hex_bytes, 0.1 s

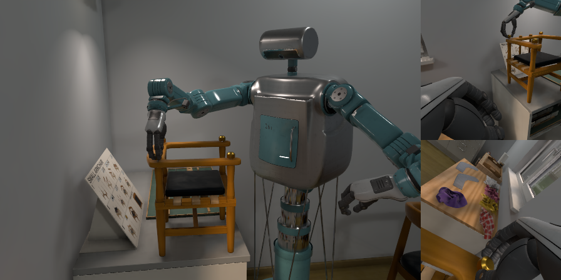R -166 278 1040, 1 100 1, -18 1 -98, 18, tips 15 30 124, 23 62 124, 6 63 125. L 344 352 787, -10 80 60, 100 6 7, 8, tips 15 -35 124, 24 -58 125, 6 -59 125. Base. Camera 1387, 0 22 98, 100 1 0

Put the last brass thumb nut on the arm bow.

81A7FD801800800800F94800800800800800800800800800800800800800800800EA1800800800800800800800800800800800800
